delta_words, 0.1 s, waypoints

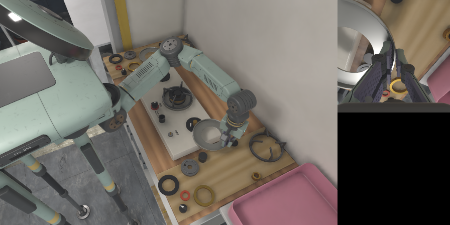R 232 822 486, 1 100 0, 79 -1 -61, 5. Base. Camera 1763, -1 79 61, 100 1 0

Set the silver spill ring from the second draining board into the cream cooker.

R left 20 up 2 away 31 cw 1 tipleft 1 close 5 B499500500
